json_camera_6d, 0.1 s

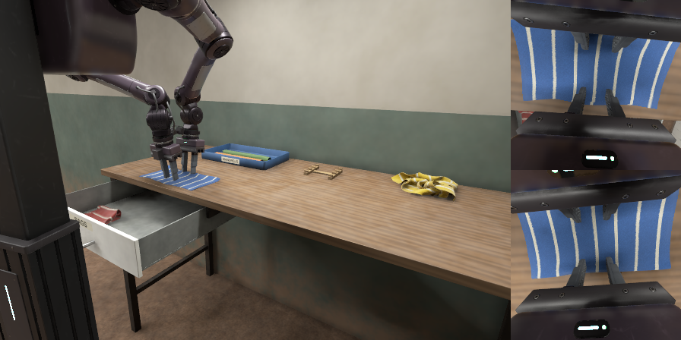R -258 -1 1157, -9 98 16, -83 -16 54, 37. L -307 20 1089, 8 92 40, 82 16 -54, 36. Base. Camera 1202, 0 -96 -28
{"right": {"position": [-0.258, -0.001, 1.157], "rotation": [-0.557, 0.086, -0.826, -0.826, -0.164, 0.540], "gripper": 0.037}, "left": {"position": [-0.307, 0.020, 1.089], "rotation": [0.560, -0.369, 0.741, 0.824, 0.163, -0.542], "gripper": 0.036}, "base": [0.000, 0.000, 0.000]}

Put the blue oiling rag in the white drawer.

{"right": {"position": [-0.258, 0.004, 1.158], "rotation": [-0.557, 0.086, -0.826, -0.826, -0.164, 0.540], "gripper": 0.037}, "left": {"position": [-0.307, 0.024, 1.090], "rotation": [0.561, -0.369, 0.741, 0.824, 0.163, -0.542], "gripper": 0.036}, "base": [0.000, 0.000, 0.000]}
